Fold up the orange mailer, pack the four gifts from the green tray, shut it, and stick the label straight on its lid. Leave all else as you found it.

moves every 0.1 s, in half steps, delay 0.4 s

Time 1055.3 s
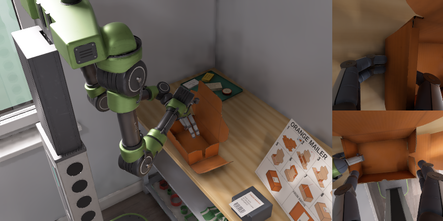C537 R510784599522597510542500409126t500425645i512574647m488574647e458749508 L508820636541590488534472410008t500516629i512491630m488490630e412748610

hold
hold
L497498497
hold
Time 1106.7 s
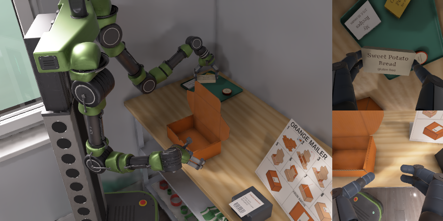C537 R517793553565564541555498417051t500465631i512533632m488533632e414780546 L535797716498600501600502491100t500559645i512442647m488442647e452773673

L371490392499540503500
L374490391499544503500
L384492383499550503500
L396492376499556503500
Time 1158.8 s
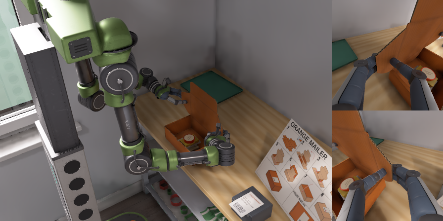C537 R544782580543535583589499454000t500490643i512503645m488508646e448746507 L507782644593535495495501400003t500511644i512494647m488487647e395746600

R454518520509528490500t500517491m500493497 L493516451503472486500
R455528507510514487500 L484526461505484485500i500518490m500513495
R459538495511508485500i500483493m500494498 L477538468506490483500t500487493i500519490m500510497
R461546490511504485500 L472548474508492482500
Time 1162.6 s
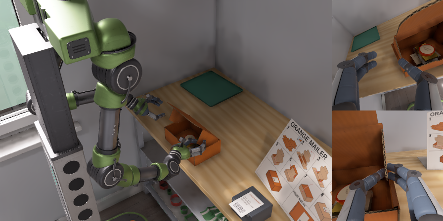C537 R525796580586507551551500414000t500490644i512505645m488505646e433742491 L478774627572553545520546414048t500533645i512468647m488468646e355733589

L572444426533540517500
L582464404529548503500
L587476394527552498500
L590480391526552494500
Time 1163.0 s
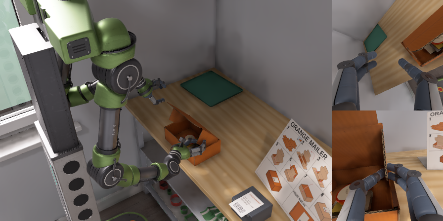C537 R525796580586507551551500414000t500490644i512505645m488505646e433742490 L483754629558563552491568427048t500533645i512468647m488468646e376743602

L570486412519542494500
L543492446512526497500
hold
hold
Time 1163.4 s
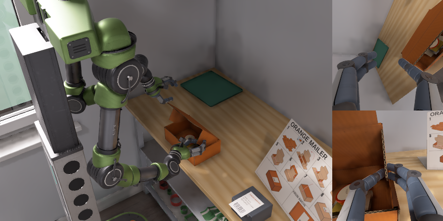C537 R525796580586507551551500414000t500490644i512505645m488505646e433742490 L497748613569556545471579446048t500533645i512468647m488468646e390745606

Ri500481490
hold
hold
hold
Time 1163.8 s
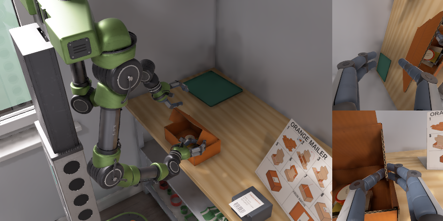C537 R525796580586507551551500414000t500490644i512505645m488505646e433742490 L504746604576552538465583457048t500533645i512468647m488468646e395746606

hold
L499500503
hold
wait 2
L496518501500502504500
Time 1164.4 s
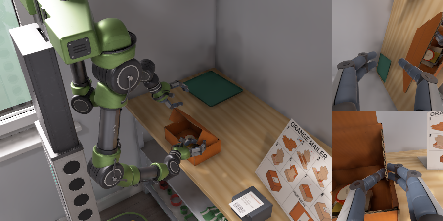C537 R525796580586507551551500414000t500490644i512505645m488505646e433742490 L504747604576552538465583457048t500533645i512468647m488468646e395746606

L496538501503502512500
L494552500503502518500
L491554499504502520500
L484550491501502519500
L474548484501500519500
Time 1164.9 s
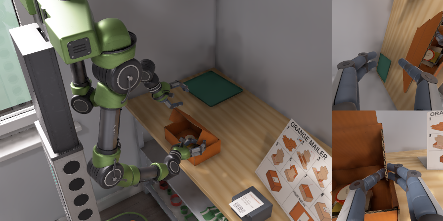C537 R525796580586507551551500414000t500490644i512505645m488505646e433742490 L504748604576553537464583457048t500533645i512468647m488468646e394746606

L472552483501500519500t500502501
L474556484501500519500t500503501
L484564491499500520500t500504501
L494568496496500521500t500504501
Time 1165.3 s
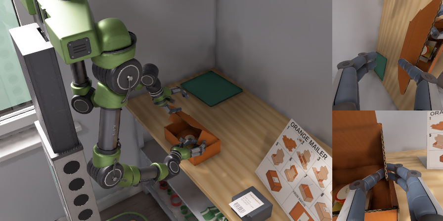C537 R525797580586507551551500414000t500490644i512504645m488505646e433742491 L502757603570561538454579458047t500532645i512468647m488468646e395746606

L506568504494500522500t500505501
L515566511493500520500t500508501
L522560517494500517500t500510501
L525552520495500515500t500511501
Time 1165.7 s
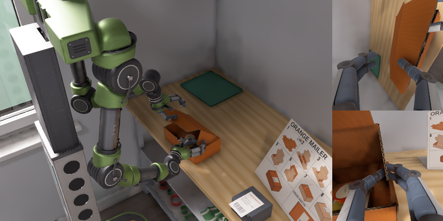C537 R525797580586507551551500414000t500490644i512504645m488505646e433742491 L499766601563568538446573458044t500530645i512468647m488468646e395746606

L528540521496500512500t500509501
L527532519495500509500
L519520514t500502500i500501500
Lt500493499i500505499m500504499
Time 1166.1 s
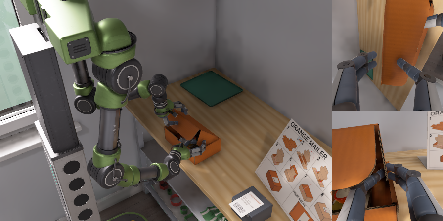C537 R525796580586507551551500414000t500490644i512504645m488505646e433742491 L501777603554576535438564456048t500533645i512468647m488468646e401746605

L503504503500500500500t500485497i500509498m500509498
L501500502t500485497i500510498m500510498
Lt500492499i500506499m500506499
Lt500499500i500503500m500503500
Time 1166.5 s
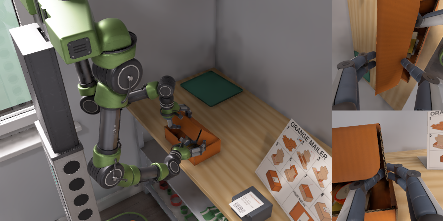C537 R525796580586507551551500414000t500490644i512504645m488505646e433742491 L505782605550580533434560454053t500538646i512468647m488468646e405746604

Lt500501501
Rt500508497i500491496m500495498
R495498498t500501500i500499500m500499500 Lt500501501i500501500m500501500
Rt500498500i500501500m500502500 Lt500502501
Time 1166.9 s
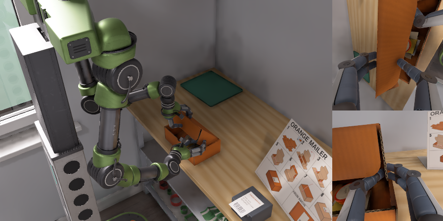C537 R525796580586507551551500414000t500490644i512504645m488505646e433742491 L505782606550580533434560454043t500530644i512471646m488470646e405746604

R495498498t500497500i500503500m500503500 Li500501500m500500501
R486498491499500503500t500497499i500503499m500504499 Lt500503500i500499500
R466496479494498507500t500491500i500512500m500511500
R449494469491496510500t500486501i500518501m500516501 Lt500503500
R440492464490496513500t500489501i500516501m500515501 L498502501501498497500m500500499
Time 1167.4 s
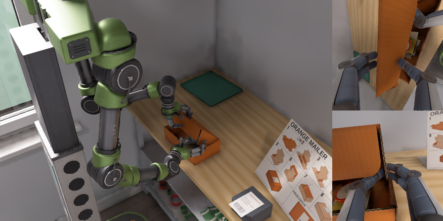C537 R525796580586507551551500414002t500488644i512506646m488507646e433742490 L505782606550580533434560454044t500531645i512470646m488470646e405746604

R454488460484498513500t500494501
R483478457472504511500 L498504501500500500500
R509468453461510509500 L496506501499502503500
R527460450455512507500 L496508501
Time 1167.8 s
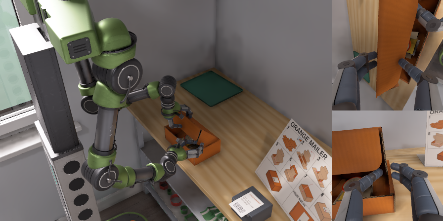C537 R518796576584514552553499415028t500476645i512521646m488520647e427739485 L505782606550580533434560454047t500533645i512469646m488469647e405746604

R533454454452508504500 L494510502499502503500t500500501i500501500m500501500
R537452457449504503500 L494512502499500503500t500499500
R537450459445500503500 L494512500499500503500t500498500i500502500
R546436458431492500500 L493516499498500505500t500499500
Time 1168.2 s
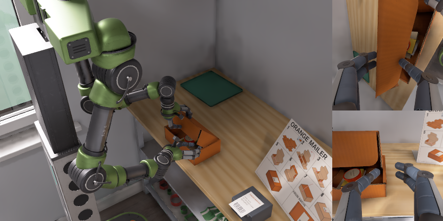C537 R517792568584528546551486415034t500474645i512524647m488525647e418734480 L505783605550581532434559454048t500534645i512469646m488469646e405746604

R559420453417482497500 L490522497496500506500i500501500
R575414446409468489500 L490528497498500505500
R585420444413454483500 L488534496
R583440449421440476500t500499500 L488536496500500504500t500497500i500503500m500503500
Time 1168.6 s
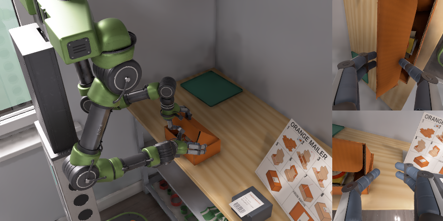C537 R523783561584542536552461424034t500474645i512525647m488525647e414734484 L504784605548582531433558454048t500534645i512469646m488469646e405746604

R575458457432432471500 L487536494t500495500i500504500
R551478471454446477500 L490526497t500494499i500505500m500504500
hold
R507498497490488496500 Lt500496499i500503500m500502500
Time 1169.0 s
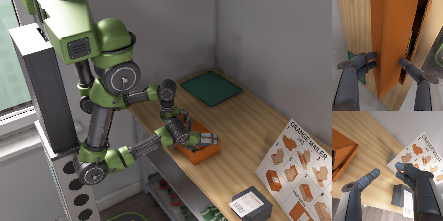C537 R536770553580550532559427466034t500474645i512525647m488525647e423740495 L502789604546583531431555453050t500535645i512468646m488468646e404746604

Lt500498500i500502500m500501500
Lt500499500i500501500
Lm500500501
Lt500499500i500501500
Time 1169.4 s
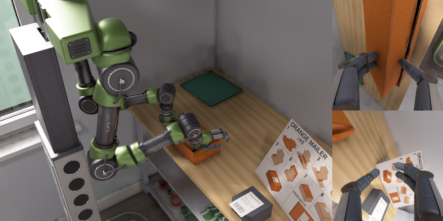C537 R543767549577550541556417496035t500474645i512525647m488525647e429742501 L501792603546584530431555453047t500533645i512470646m488469646e403746604

Lt500499500i500501500
R499498503 Lt500499500i500501500m500501500
L500500500t500499500
Lt500499500
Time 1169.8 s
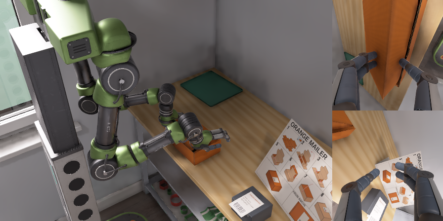C537 R543767549577550541556417497035t500473645i512525647m488525647e429742501 L501792604545584530430555453049t500534645i512469647m488468647e403746604

R498500501
Lt500499500
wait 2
R506506476494496500500 L498500501493500503500t500499500i500501500m500501500
R513514452487492501500 L497498499485498506500t500499500i500501500m500501500
R519520434484488502500 L495496498481496506500t500501500i500499500m500499500
R521522429482488503500 L492498497483496505500t500503500i500497500m500497500
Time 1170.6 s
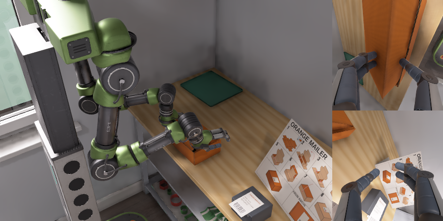C537 R543767549577550541556417497035t500473645i512525647m488525647e430742501 L501792603545584530430554453050t500535645i512468647m488468647e403746604

R521522429481488501500 L490502496488498503500t500505500i500496500m500496500
R518522428481488501500 L487506494493500503500t500508500i500491500m500492500
R516520427481488501500 L487508494497500503500t500508500i500488500m500489500
R516520427483488500500 L489510494500500504500i500489499m500490499
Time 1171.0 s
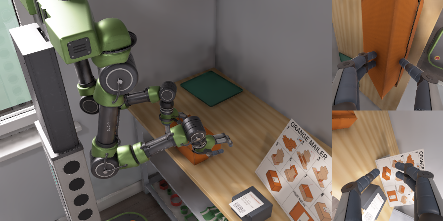C537 R546770540574554541557418506035t500473645i512525647m488525647e431743505 L500792603542588523430548448052t500536646i512467647m488466647e404746604

R512520428485490500500 L490510496500500504500i500494499m500493499
R508522428487490499500 L491512495500500504500i500499500
R503520428490492496500 L491520495500502506500i500502500
R497520428493494494500 L490528496501502508500i500504501m500502501
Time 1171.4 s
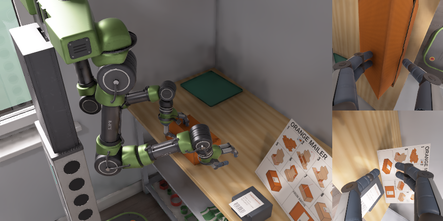C537 R549774528570559541556419519035t500473645i512525647m488525647e435744508 L499793602541589521429545446072t500544646i512456647m488455647e403746604

R489518429496496491500 L489534494500502511500m500503501
R482518428498496490500 L489536494499502509500i500505501m500504501
R475518428501498487500 L491534495499502507500m500504500
R472516429505498485500 L494528496500502504500m500504500
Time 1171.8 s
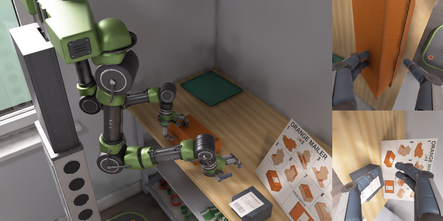C537 R550778516569560541553420527035t500473645i512525647m488525647e437744511 L498796601538590521427543447076t500545646i512453646m488451646e403746604

R467516429507500484500 L495524498500500500500i500505500m500504500
R465516430509500484500 L497514499m500504500
R465516430509500484500 L504480505500498494500i500505500m500504500
R468516431510500483500 L514442514498494490500m500504500
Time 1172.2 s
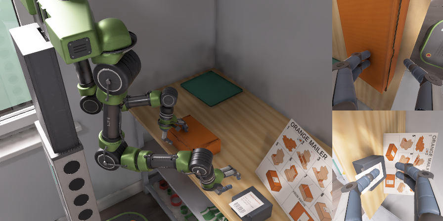C537 R547781504572554543547416528035t500473645i512525647m488525647e435744516 L496802600534592521425540448074t500545646i512454647m488454646e404746604

R471520438509500484500 L520424524491480489500i500501500m500501500
R477524449509500484500 L519428536485464489500i500498500m500499500
R486534465509500484500 L516446550477442490500
R495542476509500484500 L513462559470426490500
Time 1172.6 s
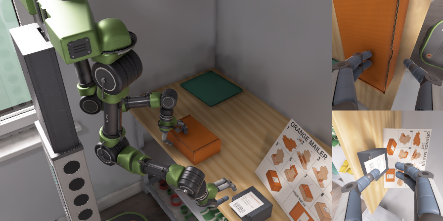C537 R542784492576545546538411523035t500473645i512525647m488525647e437743521 L497800601537591521427542447070t500545646i512458647m488457646e404746604

R503548490509500486500 L511474565466414490500
R506550500507502486500 L509478565465408488500
R506536504505502491500 L507480566464406486500
L507480566466404486500
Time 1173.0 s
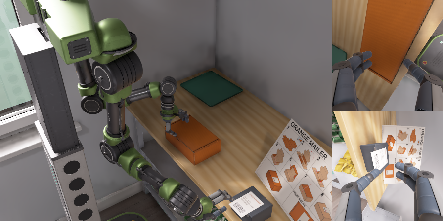C537 R539789485580534549529406518035t500473645i512525647m488525647e440744523 L500790608536591521448538424071t500545646i512457647m488457646e404746605

L505480567466404486500
L506480562469410487500
L505486543478436489500
L501492523489466494500
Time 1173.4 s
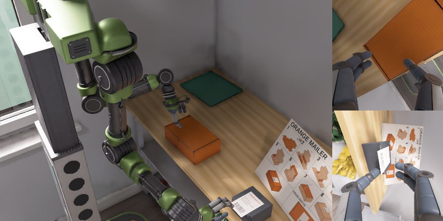C537 R541795485582528550524404514035t500473645i512525647m488525647e442744522 L502786620531593520499521402071t500545646i512457647m488457646e403746605

hold
hold
hold
hold
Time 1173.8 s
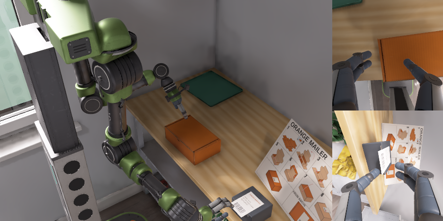C537 R540795485582528549524404514035t500473645i512525647m488525647e442744522 L503784628528594519540506409071t500545646i512457647m488457646e401746605

hold
R497498499
L497498499
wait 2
R509520507506500489500t500505500i500495500m500495500 Lt500495500i500505500m500505500
R521540515511500480500
R530548520514500477500m500495500 Lt500495500m500505500
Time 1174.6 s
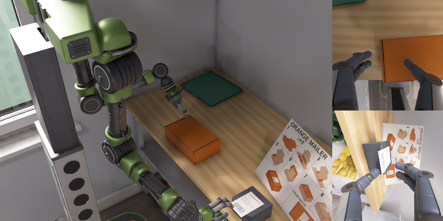C537 R540795485582528549524404514035t500473645i512525647m488525647e442744522 L503784628528594519541506409071t500545646i512457647m488457646e400746605

R532538520511500480500t500505500i500495500m500495500 Lt500495500i500505500m500505500
R533524519507500486500t500504500i500495500m500495500 Lt500495500i500505500m500505500
R532514520505500491500t500505500i500495500m500495500 Lt500495500i500505500m500505500
R521506515t500505500i500495500m500495500 Lt500495500i500505500m500505500
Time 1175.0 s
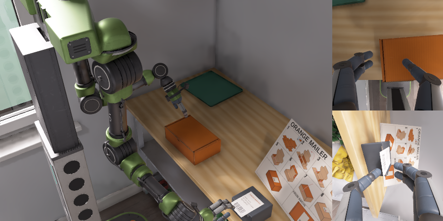C537 R544800487584518551516402509026t500478645i512520646m488521647e444745520 L503784628528594519541506409063t500541646i512461647m488461646e400746605

Rt500504500i500495500m500495500 Lt500495500i500505500m500505500
Rt500505500i500495500m500495500 Lt500495500i500506500m500505500
Rt500505500i500495500m500495500 Lt500495500i500506500m500505500
Ri500495500m500495500 Lt500495500i500506500m500505500
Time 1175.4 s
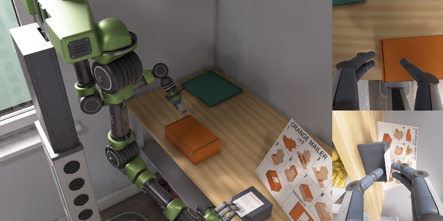C537 R549803490585511552509401506016t500483645i512515647m488515647e446745516 L503784628528594519541506409052t500535646i512466647m488466646e400746605

Rt500505500i500495500m500495500 Lt500495500i500506500m500505500
Rt500505500i500495500m500494500 Lt500495500i500506500m500505500
Rt500505500i500496500 Lt500495500i500506500m500505500
Rt500502499i500498499m500498499 Lt500495500i500506500m500505500
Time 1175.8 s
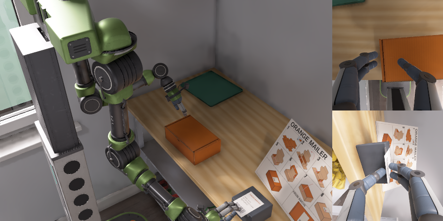C537 R550804490585511552509401506005t500488645i512510647m488510647e446745516 L503784628528594519541506409041t500530646i512472647m488471647e400746605

Rt500507496i500494497m500494497 Lt500495500i500506500m500505500
Rt500512493i500490495m500490495 Lt500495500i500506500m500505500
Rt500513493i500489495m500489495 Lt500495500i500506500m500505500
R497500499t500513494i500489495m500488495 Lt500495500i500506500m500505500
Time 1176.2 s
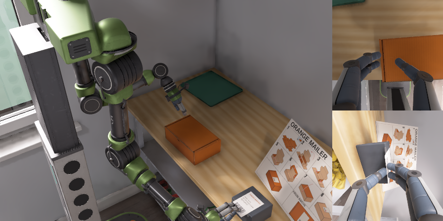C537 R549804490585511552509401506000t500492646i512507647m488507647e446745516 L503784628528594519541506409029t500524646i512479647m488477646e400746605

Lt500495500i500506500m500505500
Lt500495500i500506500m500505500
Ri500489495 Lt500495500i500506500m500505500
Lt500495500i500506499m500505500
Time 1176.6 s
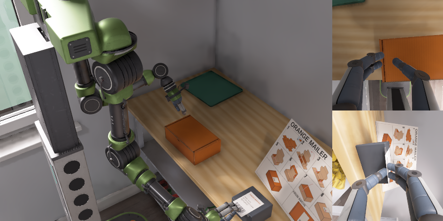C537 R550804491585511552509401506000t500493644i512506646m488506647e446745516 L503784628528594519541506409017t500518646i512486647m488482647e400746605

Lt500495500i500505499m500505500
R497498497 Lt500495500m500505500
R491494495498500501500 Lt500495500i500502500m500505500
R483484490497500503500 Lt500496500m500505500
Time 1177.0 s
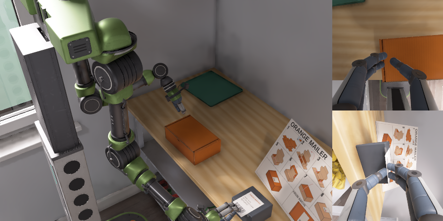C537 R550804490585511552509401506000t500493645i512506646m488506647e446745516 L503784628528594519541506409005t500512646i512492647m488488647e400746605

R466462479 Lt500497498i500502499m500502499
R449438469498500505500 Lt500493497i500506498m500505498
R445416466496500506500 Lt500488494i500510496m500509496
R450404473495500509500 Li500510496
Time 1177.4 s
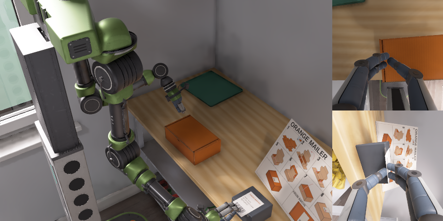C537 R549803490585511552509401506000t500493645i512506646m488505647e445745517 L503784628528594519541506409000t500507646i512495647m488493647e400746605

R468394489491500514500 Lt500496498i500504498m500502499
R490394513489500520500 Lt500499500i500501499m500499500
R523412547486500523500
R552436581486500525500 Lt500499500
